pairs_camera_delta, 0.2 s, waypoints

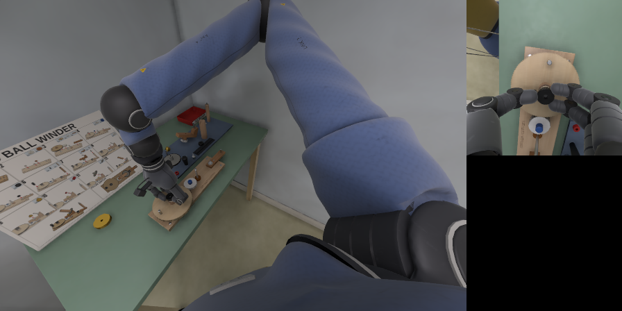R -227 156 571, -1 72 69, -90 -31 32, 19, tips 0 -22 158, 15 20 161, -15 18 160. Base. Camera 577, 0 -71 -70

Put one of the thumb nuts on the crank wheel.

position x=+0 y=+0 z=-1 rotation rx=-0.1 ry=-3.4 rz=-3.8 grip=+3 thumb thumb_x=+0 thumb_y=-3 thumb_z=+0 index index_x=+0 index_y=+2 index_z=+0 middle middle_x=+0 middle_y=+2 middle_z=+0
